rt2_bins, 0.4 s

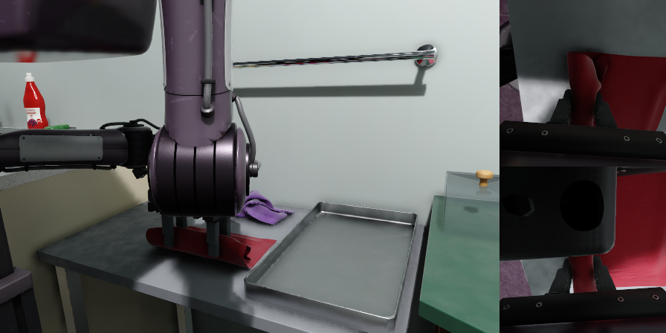R 336 -51 758, -9 0 -100, 100 -2 -9, 30. L 337 61 758, -8 0 -100, 100 -3 -8, 30. Base. Camera -257 -432 1104, 86 44 -25, 44 -90 -4

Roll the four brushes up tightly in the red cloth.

0 128 128 140 129 148 129 193 129 128 139 129 149 128 194 128 128 128
